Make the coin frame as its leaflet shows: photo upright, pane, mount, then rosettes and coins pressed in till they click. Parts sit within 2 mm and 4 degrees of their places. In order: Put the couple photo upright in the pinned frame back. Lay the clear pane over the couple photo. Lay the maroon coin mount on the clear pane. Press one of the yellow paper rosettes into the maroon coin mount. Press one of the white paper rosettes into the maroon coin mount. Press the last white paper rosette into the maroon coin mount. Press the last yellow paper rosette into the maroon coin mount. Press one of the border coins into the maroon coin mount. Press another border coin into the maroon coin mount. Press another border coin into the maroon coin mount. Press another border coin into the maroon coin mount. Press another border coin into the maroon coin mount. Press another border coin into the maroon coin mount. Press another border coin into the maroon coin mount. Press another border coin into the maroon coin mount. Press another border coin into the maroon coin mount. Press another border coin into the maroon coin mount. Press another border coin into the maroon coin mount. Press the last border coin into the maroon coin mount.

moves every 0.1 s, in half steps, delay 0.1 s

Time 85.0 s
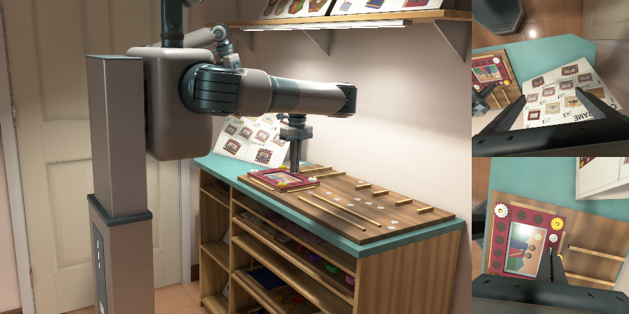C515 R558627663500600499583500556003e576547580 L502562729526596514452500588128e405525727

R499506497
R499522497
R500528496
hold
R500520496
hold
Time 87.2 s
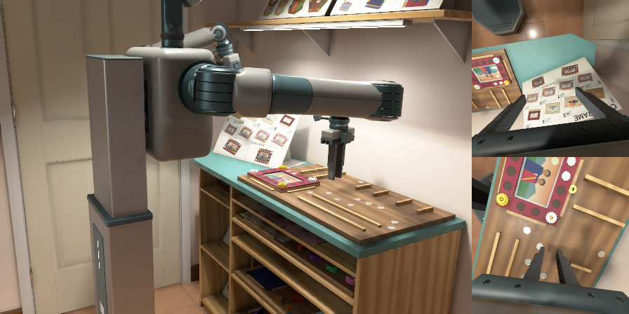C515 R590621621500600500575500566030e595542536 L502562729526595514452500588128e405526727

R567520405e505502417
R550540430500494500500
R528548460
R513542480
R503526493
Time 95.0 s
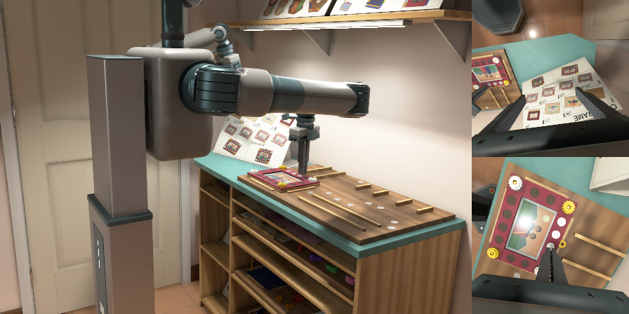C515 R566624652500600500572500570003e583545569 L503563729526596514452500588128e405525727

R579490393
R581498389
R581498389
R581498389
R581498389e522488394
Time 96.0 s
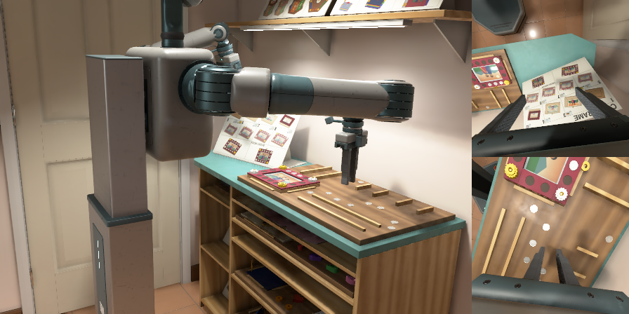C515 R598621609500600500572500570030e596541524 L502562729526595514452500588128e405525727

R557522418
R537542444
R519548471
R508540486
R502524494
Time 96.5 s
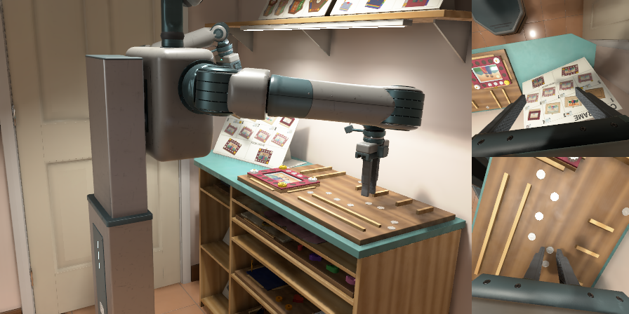C515 R610627593500600500572500570030e596544511 L502562728526595514452500588128e405525727

hold
hold
hold
hold
R499510497
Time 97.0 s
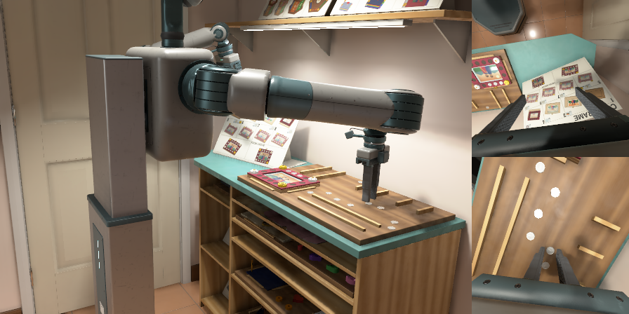C515 R610630593500600500572500570030e595545511 L502562729526596514452500588128e405525727

R500520496
R500522496
R502514496
R501506498
hold
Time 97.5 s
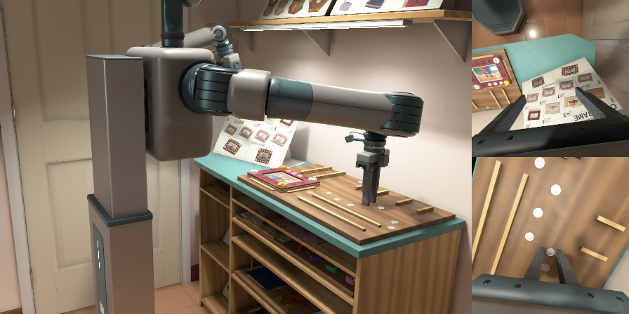C515 R610633593500600500572500570030e595547511 L502562729526596514452500588128e405525727

R499502497500500500497
hold
hold
R499502497500500500497
hold
R499502497500500500497
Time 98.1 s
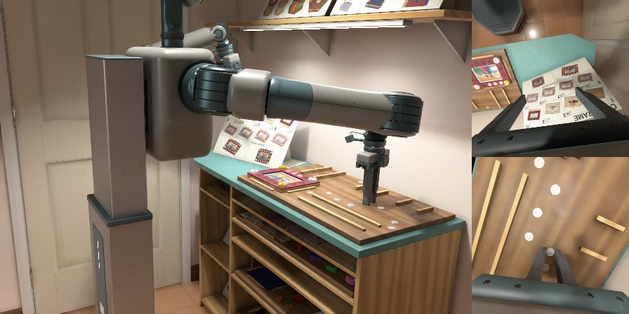C515 R610633593500600500572500570024e595547511 L502562729526595514452500588128e405525727

hold
R499502497500500500497
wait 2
R499498497
R499480497
R496458500
R484436517
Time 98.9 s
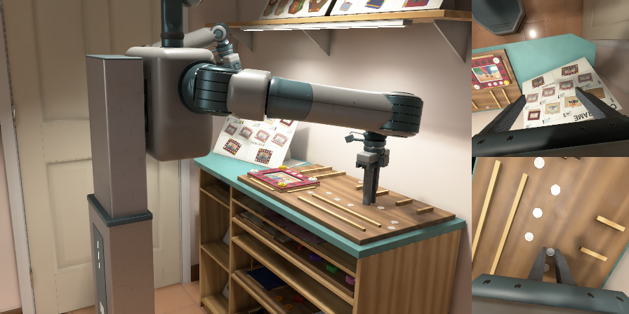C515 R610633593500600500572500570021e595547511 L502562729526596514452500588128e405525727

R466428538e506460537
R443444567
R429468589
R417488601
R414496607
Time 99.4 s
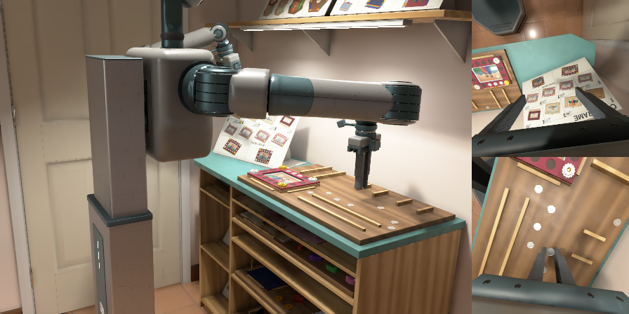C515 R603622602500600500572500570021e596541518 L502562728526595514452500588128e405526727

R413498606
R413498606
R413498606
R413498606
R413498606
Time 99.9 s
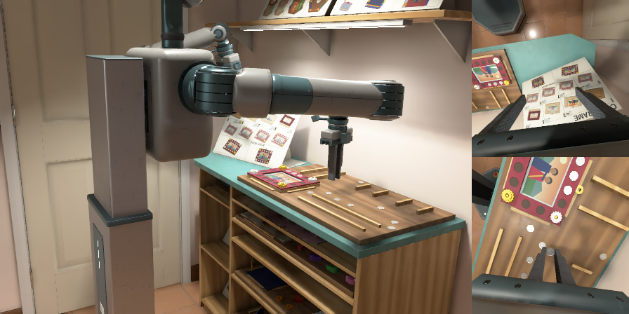C515 R586621624500600499572500570021e594542541 L502562729526596514452500588128e405526727

R414500602
R426510590e462510597
R441520570e467512577
R465528541
R480528520
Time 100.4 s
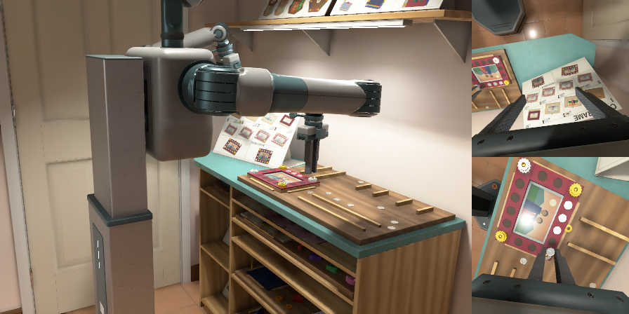C515 R569623645500600499572500570021e587544562 L502562729526595514452500588128e405525727

R494518504
hold
R499502497
hold
hold
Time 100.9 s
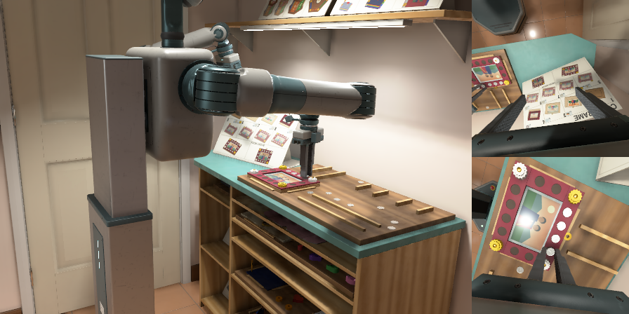C515 R567627647500600500572500570021e585546565 L502562729526596514452500588128e405525727

R499504497500500500492
R500508496
R500512496
R500508496500500500510
R500504496502500501505
R499500497
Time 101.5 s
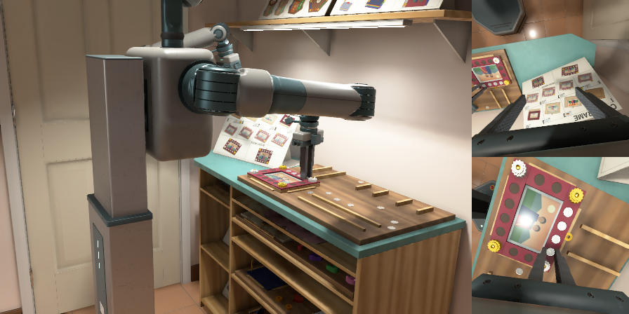C515 R567628647500600499572500570026e585547565 L502562729526596514452500588128e405525727

hold
hold
R499494497
R499490497
R499488497
hold
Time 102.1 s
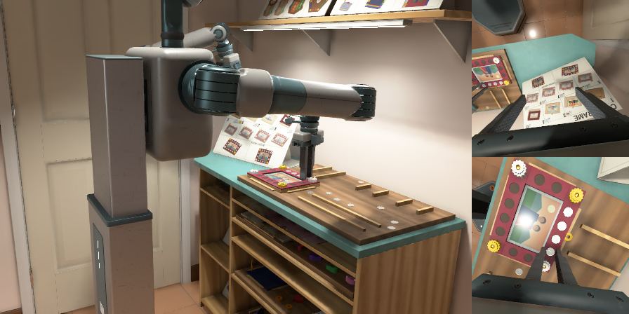C515 R567628647500600500572500570026e585547564 L502562729526596514452500588128e405525727

hold
hold
R499498497500500500481
hold
hold
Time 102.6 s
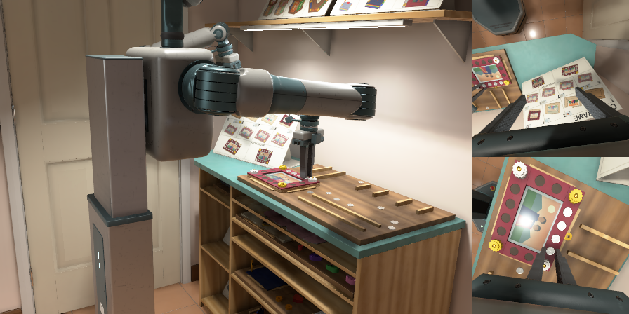C515 R567627647500600500572500570008e585546564 L502562729526596514452500588128e405525727

hold
R499506497
R499520497
R499528497
hold
hold
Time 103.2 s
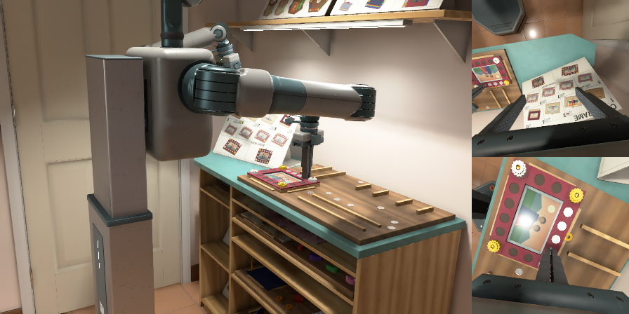C515 R567629647500600500572500570003e585547565 L502562728526595514452500588128e405525727

hold
hold
hold
R499498497
R501478492
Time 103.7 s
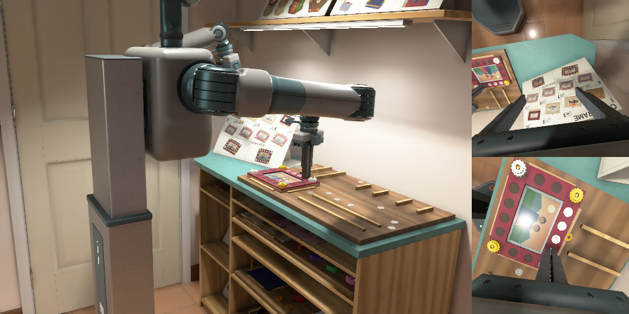C515 R567629647500600500572500570003e585547565 L502562728526595514452500588128e405525727

R516460468
R531446439
R545456406
R555474389500500500527
R561492380
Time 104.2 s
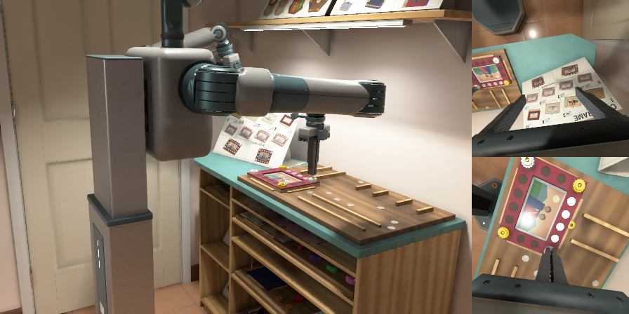C515 R572622638500600500572500570006e589543557 L502562729526595514452500588128e405525727

R560504387
R546524409
R530542437
R514548467
R506538485
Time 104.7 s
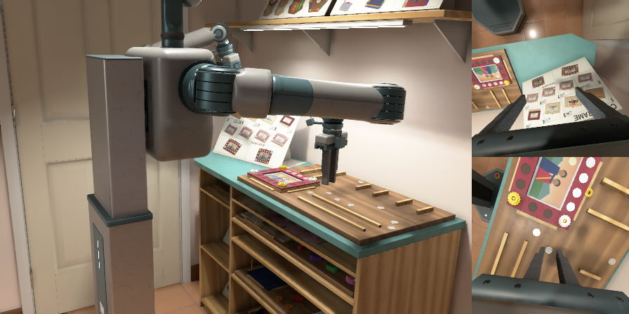C515 R582626619500600500572500570030e594544536 L502562728526595514452500588128e405525727

R501524494
hold
hold
hold
hold
hold
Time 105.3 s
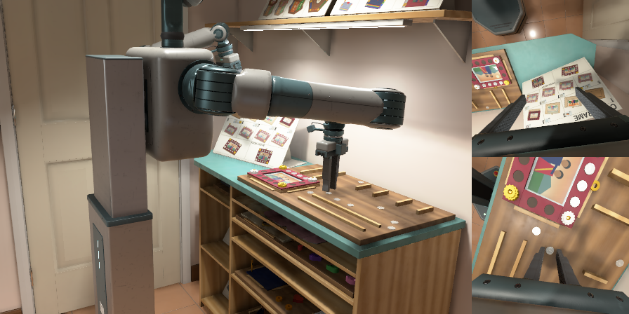C515 R583630618500600500572500570030e594547535 L502562729526596514452500588128e405525727

R499510497
R500518496
R498522495
R500514496
R499508497
hold
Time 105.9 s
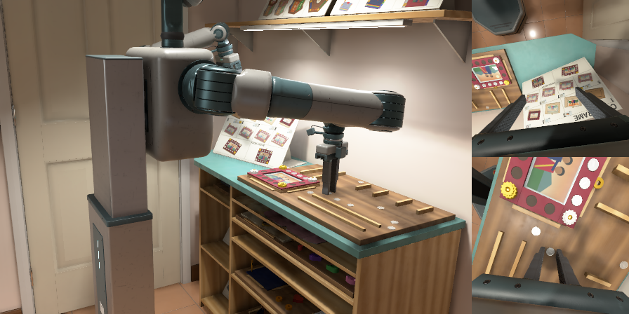C515 R583633617500600500572500570030e594549535 L502562729526596514452500588128e405525727

R499502497500500500497
hold
R499502497500500500497
hold
R499502497500500500497
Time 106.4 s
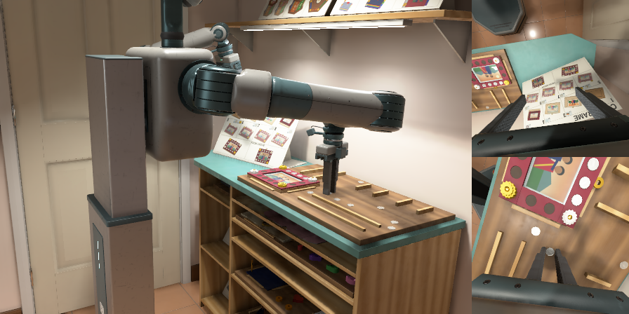C515 R583633618500600500572500570024e594549535 L502562729526595514452500588128e405525727

hold
R497502497500500500497
hold
R497500497
R499482497
R494460498
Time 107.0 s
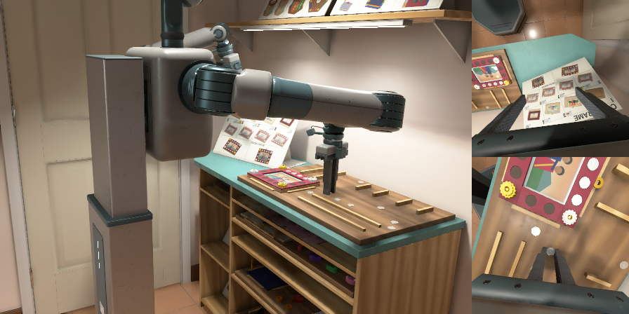C515 R583633618500600500572500570021e594549535 L502562729526596514452500588128e405525727

R480434511e502460516
R455426524
R424442544
R403468558
R388490567
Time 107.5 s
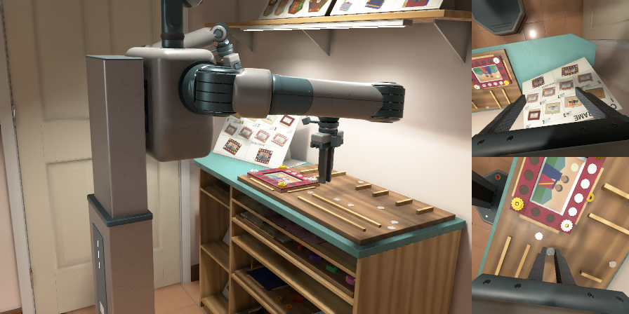C515 R577622621500600500572500570021e594542538 L502562729526596514452500588128e405526727

R385498570
R382498571
R380498570
R380498570
R380498570
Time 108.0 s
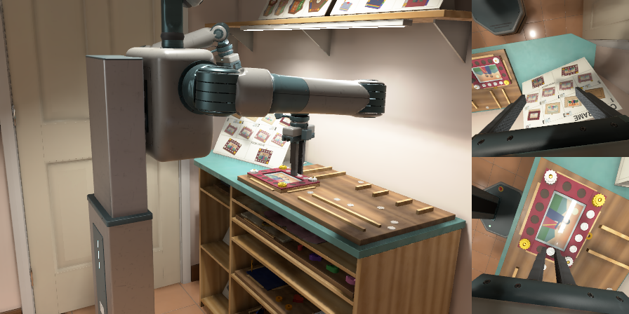C515 R554621636500600500572500570021e588543559 L502562729526596514452500588128e405526727

R382498571
R387500569
R403510558
R422520545
R451528527
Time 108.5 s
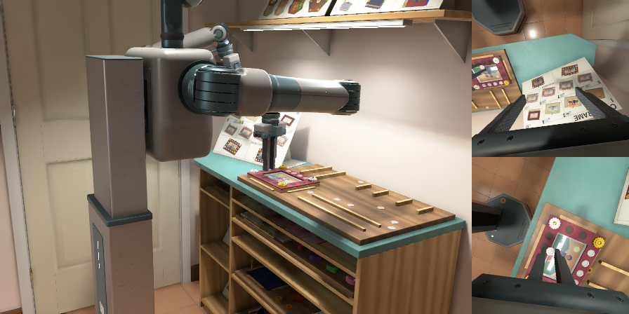C515 R531622650500600499572500570021e577545580 L502562729526596514452500588128e405526727

R475526513
R492518503
hold
hold
hold
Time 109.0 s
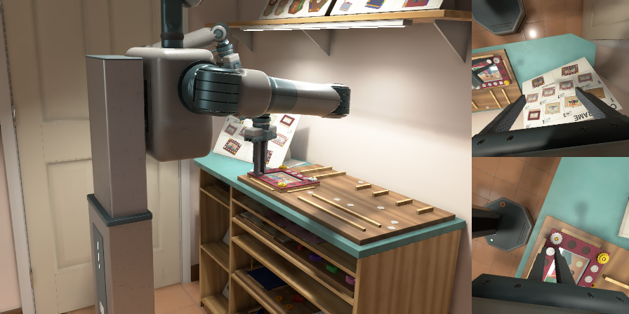C515 R525627654500600500572500570021e573549585 L503562729526596514452500588128e405526727

hold
R500504496500500500492
R501508494
R501510494
R501508494500500500510
R500504496500500500505
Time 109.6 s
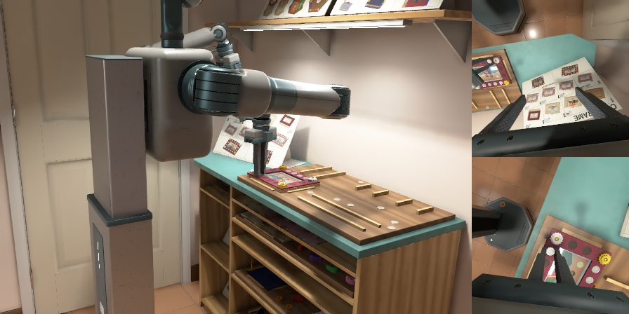C515 R525628654500600500572500570021e573550584 L502562729526596514452500588128e405526727

hold
hold
hold
R499494497
R499490497
R499488497
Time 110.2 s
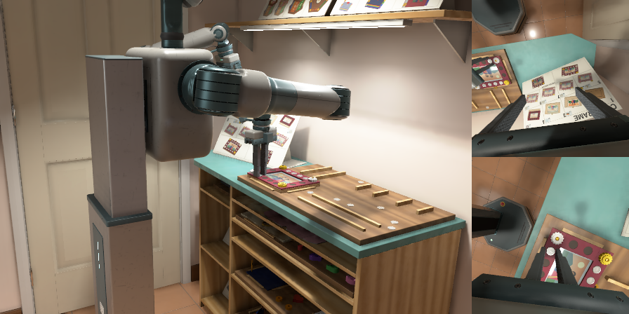C515 R525628653500600500572500570026e573550584 L502562729526596514452500588128e405526727

hold
hold
hold
R501498498500500500481
hold
hold
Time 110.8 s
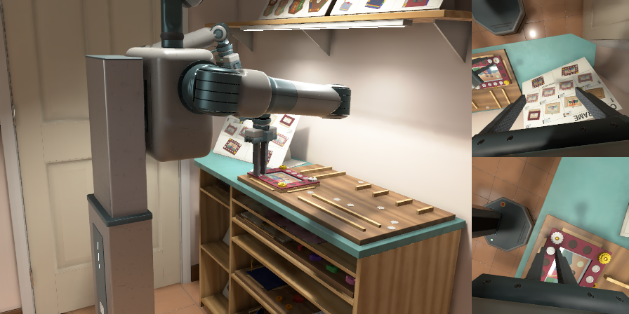C515 R525627653500600500572500570024e573549584 L502562729526596514452500588128e405526727

hold
R499506497
R499520497
R497528497
hold
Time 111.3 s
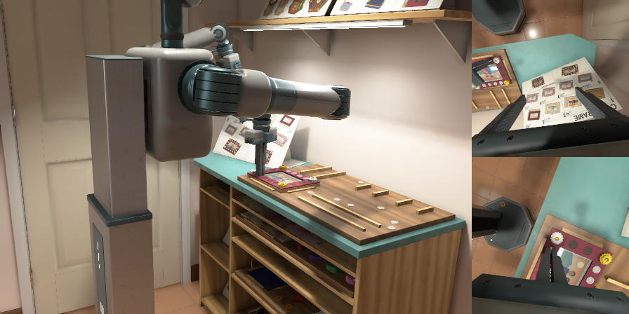C515 R525629654500600500572500570003e573550584 L502562729526595514452500588128e405526727

hold
hold
hold
hold
R499498497
R503478493
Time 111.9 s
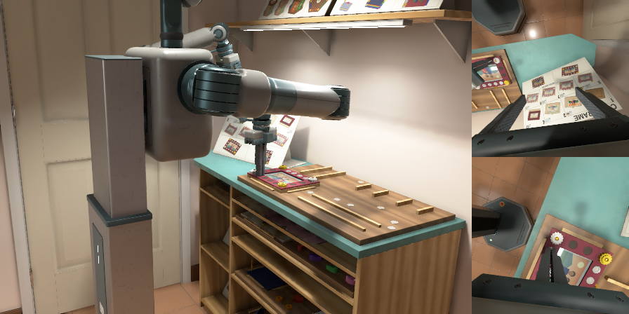C515 R525629654500600500572500570003e573550584 L502562728526595514452500588128e405526727

R523460477
R548446455e540456452
R573456433e554466425
R591474420500500500527e560476408
R600490415500500500500
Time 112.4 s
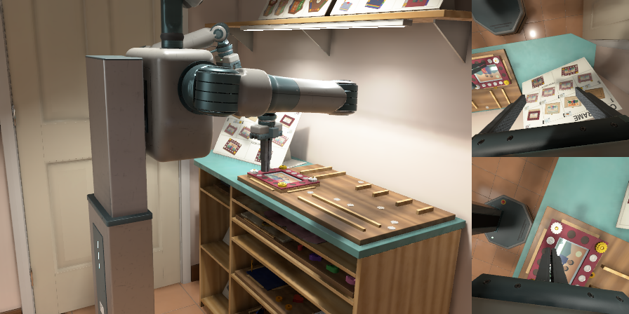C515 R531622649500600500572500570003e578545578 L502562729526596514452500588128e405526727

R603498414
R604498412
R602498411
R602500411
R595506417
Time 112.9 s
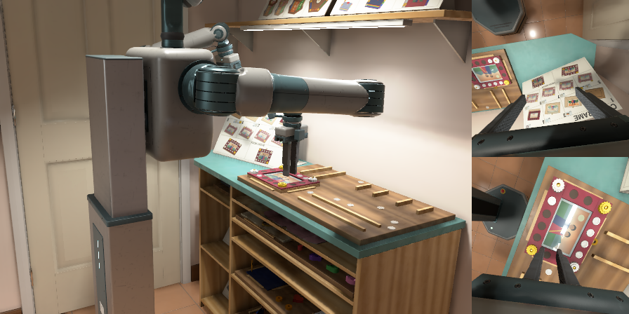C515 R552621631500600500572500570030e590543555 L502562729526596514452500588128e405526727

R574524434
R548542455
R523548477
R508540491
hold
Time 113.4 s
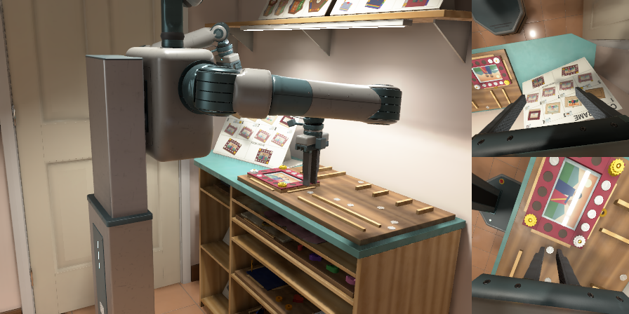C515 R566627619500600500572500570030e594546540 L503562728526595514452500588128e405526727

R500510496
hold
hold
hold
hold
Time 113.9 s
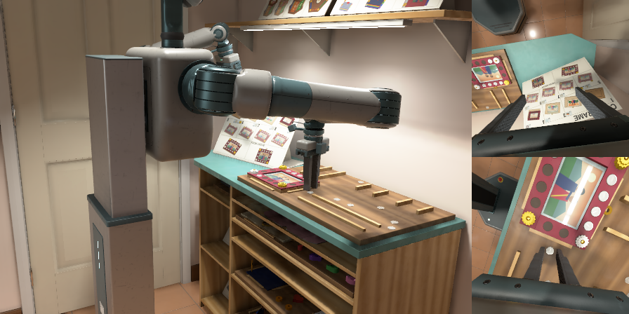C515 R567630619500600500572500570030e593548540 L502562729526596514452500588128e405526727

R499510497
R500520496
R501522494
R501516494
R500508496
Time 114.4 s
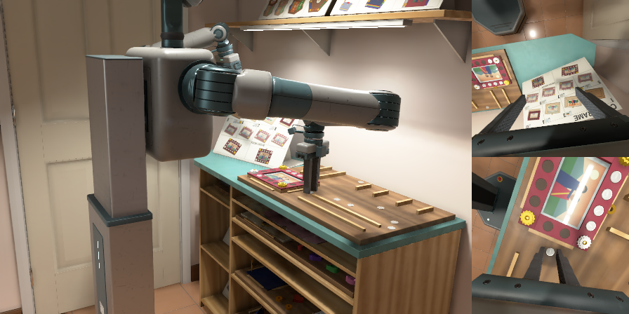C515 R567633619500600500572500570030e593549539 L502562729526596514452500588128e405526727

hold
hold
R499502497500500500497
hold
R499502497500500500497
hold
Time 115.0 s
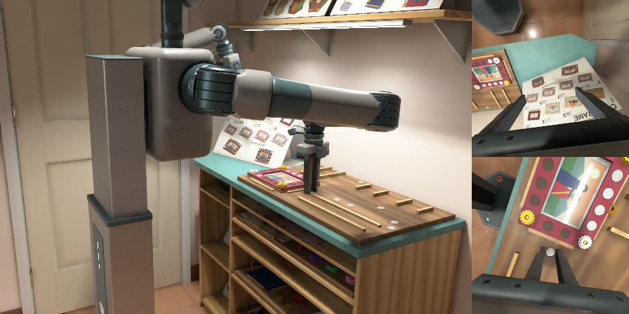C515 R567633619500600500572500570027e593550539 L502562729526595514452500588128e405526727

R499502497500500500497
hold
R499502497500500500497
hold
R499500497
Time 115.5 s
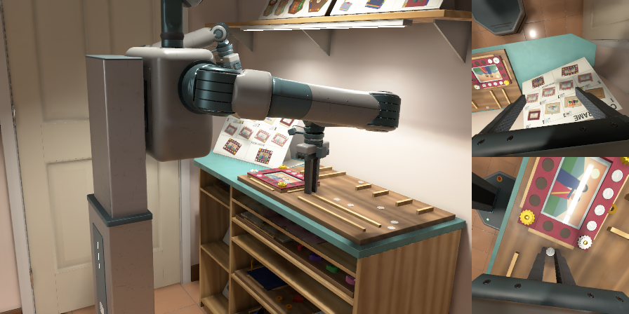C515 R567633619500600500572500570021e593550539 L502562729526596514452500588128e405526727

R499482497
R496458500
R479434513e500460520
R455426528e495456541
R426444551e484466576
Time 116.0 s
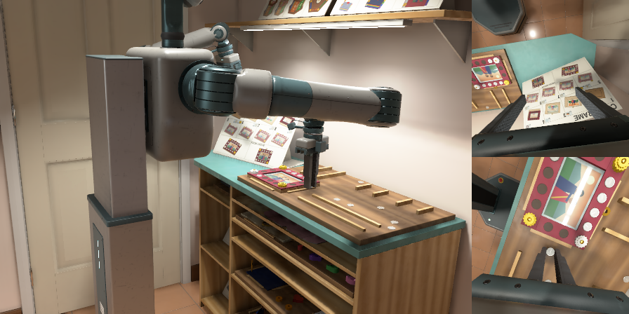C515 R565627620500600500572500570021e594547540 L503562729526596514452500588128e405526727

R404470565
R393490576
R390496579
R387498580
R389500576
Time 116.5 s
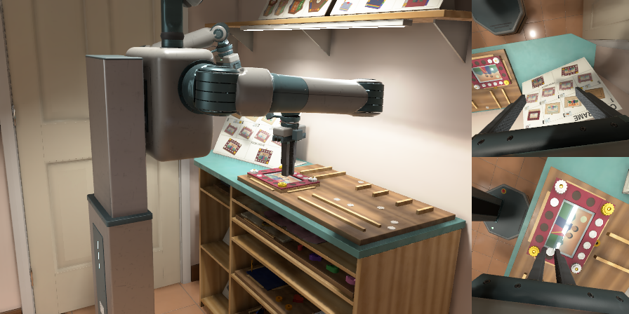C515 R546621634500600499572500570021e588543558 L502562729526596514452500588128e405526727

R402508564
R423520552
R452526531
R477528514
R492520503
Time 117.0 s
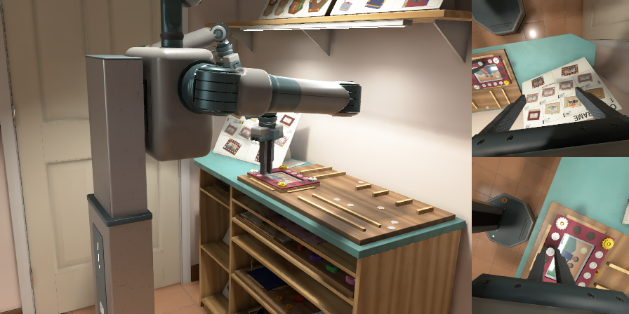C515 R529625646500600499572500570021e579546577 L502562729526596514452500588128e405525727

hold
hold
hold
hold
R500502496500500500492
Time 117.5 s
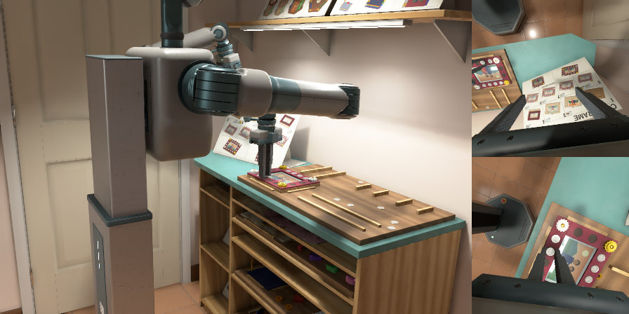C515 R529627646500600500572500570021e578548578 L502562729526595514452500588128e405525727

R500506496
R500510496
R499508497500500500510
R499504497500500500505
hold
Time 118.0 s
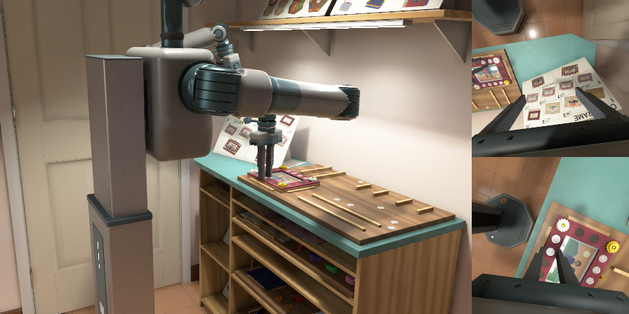C515 R529628646500600499572500570031e578549578 L502562729526596514452500588128e405525727

R499494497
R499490497
R499488497
hold
hold
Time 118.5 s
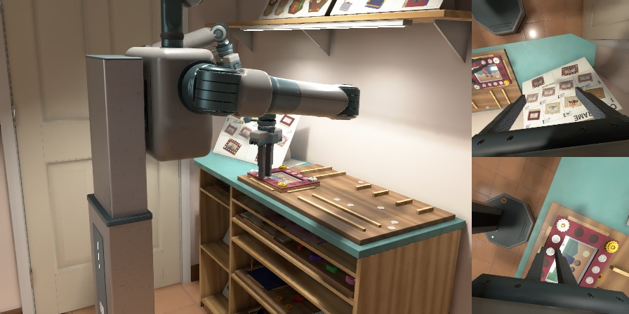C515 R529627646500600499572500570026e578549578 L502562729526596514452500588128e405525727

hold
R499498497502500501481
hold
hold
hold
R502506496
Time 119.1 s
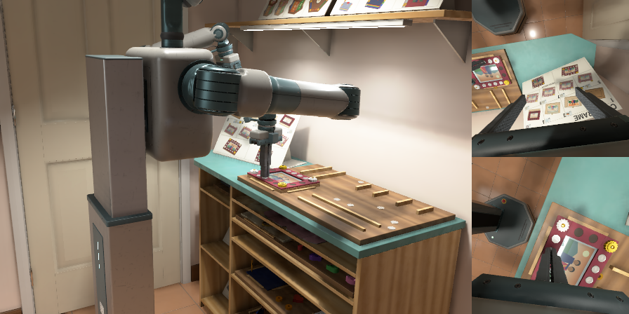C515 R529627646500600500572500570003e578548577 L502562729526596514452500588128e405525727

R502520496
R502526496
R499520497
hold
hold
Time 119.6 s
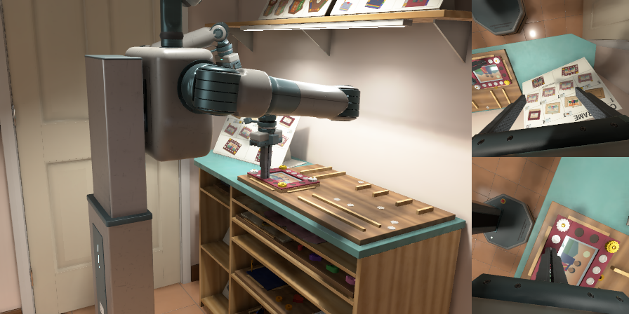C515 R529629646500600501572500570003e578549577 L502562728526595514452500588128e405525727

hold
R499494497
R503472493
R528456471
R559448445
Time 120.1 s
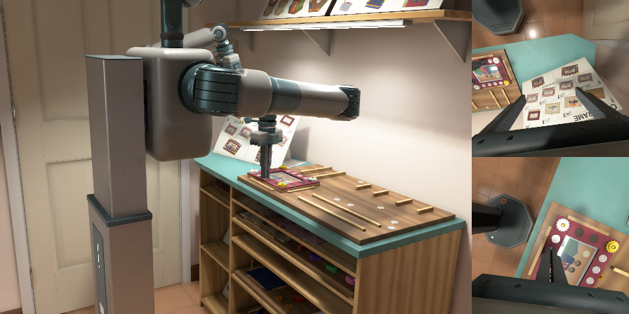C515 R529627646500600500572500570003e578549577 L503563729526596514452500588128e405526727

R585462419
R600480406500500500527
R608492403
R610496402
R608498401e539488375
